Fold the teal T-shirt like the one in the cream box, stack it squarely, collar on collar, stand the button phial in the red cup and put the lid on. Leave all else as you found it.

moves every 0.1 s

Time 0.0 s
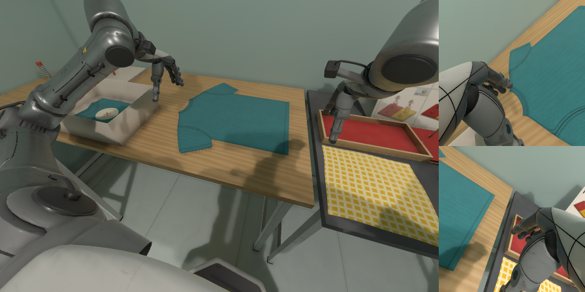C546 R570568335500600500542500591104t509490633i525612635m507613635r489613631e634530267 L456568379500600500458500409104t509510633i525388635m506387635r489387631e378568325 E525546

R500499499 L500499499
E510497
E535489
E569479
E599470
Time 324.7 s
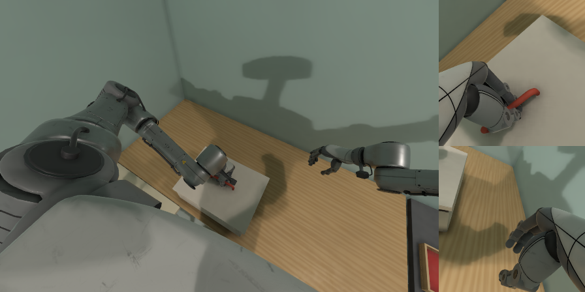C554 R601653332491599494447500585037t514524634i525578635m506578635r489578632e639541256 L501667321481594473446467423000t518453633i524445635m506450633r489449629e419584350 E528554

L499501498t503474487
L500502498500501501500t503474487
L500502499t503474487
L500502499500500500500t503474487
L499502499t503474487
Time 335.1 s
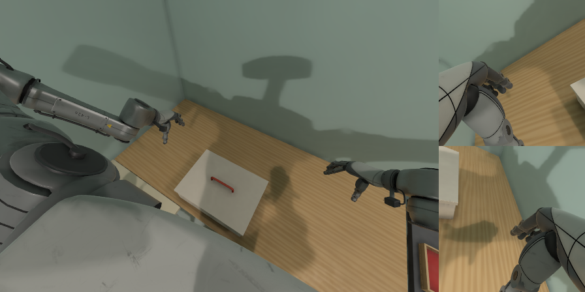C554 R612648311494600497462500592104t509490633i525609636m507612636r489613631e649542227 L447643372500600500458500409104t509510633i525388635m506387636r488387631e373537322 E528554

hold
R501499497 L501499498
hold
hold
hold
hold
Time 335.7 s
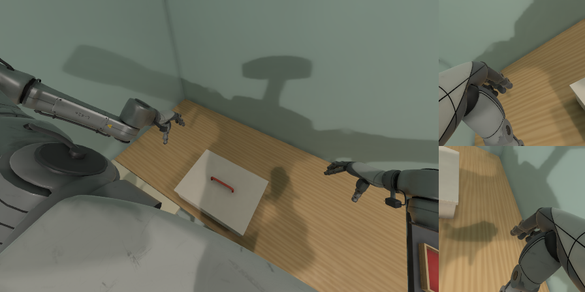C554 R612648311494600497462500592104t509490633i525609636m507612636r489613631e650542226 L447643371500600500458500409104t509510633i525388635m506387636r488387631e373537322 E528554

hold
hold
hold
hold
hold
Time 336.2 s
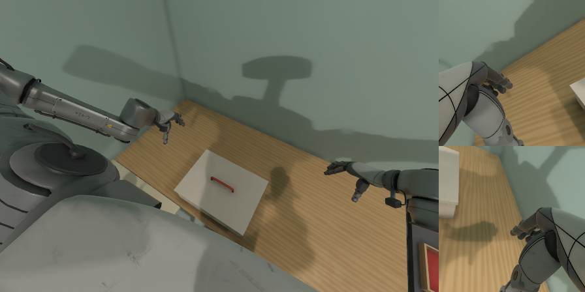C554 R612648311494600497462500592104t509490633i525609636m507612636r489613631e650542226 L447643371500600500458500409104t509510633i525388635m506387636r488387631e373537322 E528554

done
